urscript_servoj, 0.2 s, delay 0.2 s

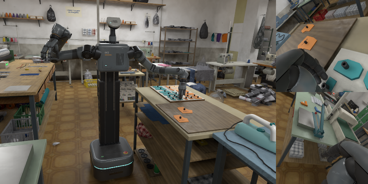R joints -37 69 73 139 77 -102 49, 331 -490 399, 0 0 -100, 82 -57 0, 96, tips 17 -13 122, 29 106 123, 6 107 125, -18 107 121. L joints -27 46 34 102 83 -74 -52, 345 567 43, 0 -1 -100, -88 48 -1, 19, tips 16 -28 124, 25 -63 125, 6 -64 125, -13 -42 58. Torso joints 710. Base. Camera 1869 -411 583, -90 33 -28, 34 94 4
servoj([-0.6493, 1.2052, 1.2738, 2.4223, 1.3362, -1.7886, 0.8559]) # right
rq_move(0) # right
set_thumb([0.017, -0.013, 0.122]) # right
set_index([0.029, 0.106, 0.123]) # right
set_middle([0.006, 0.107, 0.125]) # right
set_ring([-0.018, 0.107, 0.121]) # right
servoj([-0.4758, 0.7941, 0.5933, 1.7733, 1.4416, -1.2921, -0.9142]) # left
rq_move(203) # left
set_thumb([0.016, -0.028, 0.124]) # left
set_index([0.025, -0.063, 0.125]) # left
set_middle([0.006, -0.064, 0.125]) # left
set_ring([-0.013, -0.042, 0.058]) # left
set_torso([0.710])
set_base([0.000, 0.000, 0.0000])

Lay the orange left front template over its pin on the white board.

servoj([-0.6494, 1.2076, 1.2719, 2.4213, 1.3356, -1.7876, 0.8572]) # right
servoj([-0.4228, 0.8309, 0.5567, 1.8462, 1.3894, -1.2829, -0.7392]) # left
rq_move(181) # left
set_thumb([0.016, -0.024, 0.124]) # left
set_index([0.026, -0.069, 0.125]) # left
set_middle([0.006, -0.068, 0.125]) # left
set_ring([-0.013, -0.040, 0.067]) # left
set_base([0.000, 0.000, -0.0002])
